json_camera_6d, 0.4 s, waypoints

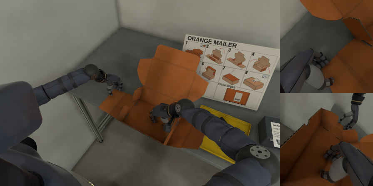R 94 143 904, 7 62 78, -81 -42 41, 35, tips 13 22 124, 21 72 125, 4 73 125, -13 74 122, -28 76 110. L -138 -10 1047, 4 71 70, -65 55 -52, 41, tips 15 -20 124, 21 -75 125, 4 -76 126, -13 -75 122, -27 -77 109. Base. Camera 1675, -7 -63 -78
{"right": {"position": [0.094, 0.143, 0.904], "rotation": [-0.580, 0.666, -0.469, -0.811, -0.422, 0.405], "gripper": 0.035, "thumb": [0.013, 0.022, 0.124], "index": [0.021, 0.072, 0.125], "middle": [0.004, 0.073, 0.125], "ring": [-0.013, 0.074, 0.122], "little": [-0.028, 0.076, 0.110]}, "left": {"position": [-0.138, -0.010, 1.047], "rotation": [0.756, 0.438, -0.486, -0.653, 0.548, -0.523], "gripper": 0.041, "thumb": [0.015, -0.020, 0.124], "index": [0.021, -0.075, 0.125], "middle": [0.004, -0.076, 0.126], "ring": [-0.013, -0.075, 0.122], "little": [-0.027, -0.077, 0.109]}, "base": [0.000, 0.000, 0.000]}

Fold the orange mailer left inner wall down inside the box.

{"right": {"position": [0.095, 0.153, 0.913], "rotation": [-0.574, 0.666, -0.477, -0.816, -0.411, 0.407], "gripper": 0.037, "thumb": [0.015, 0.021, 0.125], "index": [0.021, 0.073, 0.126], "middle": [0.004, 0.072, 0.125], "ring": [-0.013, 0.074, 0.122], "little": [-0.028, 0.077, 0.110]}, "left": {"position": [-0.149, -0.026, 1.015], "rotation": [0.698, 0.460, -0.548, -0.709, 0.552, -0.439], "gripper": 0.040, "thumb": [0.015, -0.019, 0.124], "index": [0.021, -0.073, 0.125], "middle": [0.004, -0.075, 0.125], "ring": [-0.013, -0.075, 0.122], "little": [-0.027, -0.077, 0.109]}, "base": [0.000, 0.000, 0.000]}
